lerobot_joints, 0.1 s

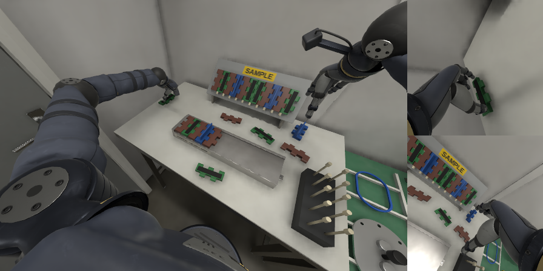R joints 93 28 -66 100 -119 100 -117, 569 -81 273, 0 0 -100, 100 0 0, 96, tips 15 -12 123, 21 106 124, 4 106 125, -13 107 122, -28 104 102. L joints 86 62 -100 67 62 -42 10, 652 561 44, 3 42 -91, -100 7 0, 52, tips 15 -1 125, 15 -93 125, 6 -43 74, -10 -40 66, -21 -39 59. Torso joints 675. Base. Head 29 50. Camera 118 37 522, 57 31 -76, 48 -88 0
{"right_j1.pos": 92.8, "right_j2.pos": 27.7, "right_j3.pos": -66.1, "right_j4.pos": 99.9, "right_j5.pos": -118.8, "right_j6.pos": 100.5, "right_j7.pos": -116.8, "right_grip.pos": 100, "right_thumb_x.pos": 14.9, "right_thumb_y.pos": -12.0, "right_thumb_z.pos": 123.1, "right_index_x.pos": 21.1, "right_index_y.pos": 105.6, "right_index_z.pos": 124.2, "right_middle_x.pos": 4.0, "right_middle_y.pos": 106.3, "right_middle_z.pos": 125.3, "right_ring_x.pos": -12.5, "right_ring_y.pos": 106.7, "right_ring_z.pos": 121.6, "right_little_x.pos": -28.1, "right_little_y.pos": 104.4, "right_little_z.pos": 102.2, "left_j1.pos": 85.9, "left_j2.pos": 62.0, "left_j3.pos": -100.3, "left_j4.pos": 67.3, "left_j5.pos": 62.0, "left_j6.pos": -41.6, "left_j7.pos": 10.0, "left_grip.pos": 55, "left_thumb_x.pos": 15.4, "left_thumb_y.pos": -0.6, "left_thumb_z.pos": 124.5, "left_index_x.pos": 14.9, "left_index_y.pos": -92.5, "left_index_z.pos": 125.2, "left_middle_x.pos": 6.3, "left_middle_y.pos": -43.5, "left_middle_z.pos": 74.2, "left_ring_x.pos": -9.7, "left_ring_y.pos": -40.1, "left_ring_z.pos": 66.0, "left_little_x.pos": -21.4, "left_little_y.pos": -38.7, "left_little_z.pos": 59.5, "t1.pos": 674.7, "forward.pos": 0.0, "left.pos": 0.0, "turn_left.pos": 0.0, "pan.pos": 28.5, "tilt.pos": 49.8}

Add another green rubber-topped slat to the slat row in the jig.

{"right_j1.pos": 92.8, "right_j2.pos": 27.7, "right_j3.pos": -66.1, "right_j4.pos": 100.0, "right_j5.pos": -118.7, "right_j6.pos": 100.5, "right_j7.pos": -116.8, "right_grip.pos": 100, "right_thumb_x.pos": 14.9, "right_thumb_y.pos": -12.0, "right_thumb_z.pos": 123.1, "right_index_x.pos": 21.1, "right_index_y.pos": 105.6, "right_index_z.pos": 124.3, "right_middle_x.pos": 3.9, "right_middle_y.pos": 106.3, "right_middle_z.pos": 125.3, "right_ring_x.pos": -12.6, "right_ring_y.pos": 106.7, "right_ring_z.pos": 121.6, "right_little_x.pos": -28.2, "right_little_y.pos": 104.3, "right_little_z.pos": 102.2, "left_j1.pos": 83.7, "left_j2.pos": 61.2, "left_j3.pos": -100.3, "left_j4.pos": 66.1, "left_j5.pos": 61.0, "left_j6.pos": -39.6, "left_j7.pos": 11.2, "left_grip.pos": 55, "left_thumb_x.pos": 15.4, "left_thumb_y.pos": 0.0, "left_thumb_z.pos": 124.5, "left_index_x.pos": 15.0, "left_index_y.pos": -93.0, "left_index_z.pos": 125.2, "left_middle_x.pos": 6.3, "left_middle_y.pos": -43.6, "left_middle_z.pos": 73.9, "left_ring_x.pos": -9.7, "left_ring_y.pos": -40.1, "left_ring_z.pos": 66.1, "left_little_x.pos": -21.0, "left_little_y.pos": -38.8, "left_little_z.pos": 59.2, "t1.pos": 674.8, "forward.pos": -0.1, "left.pos": 0.0, "turn_left.pos": 0.0, "pan.pos": 28.5, "tilt.pos": 49.8}
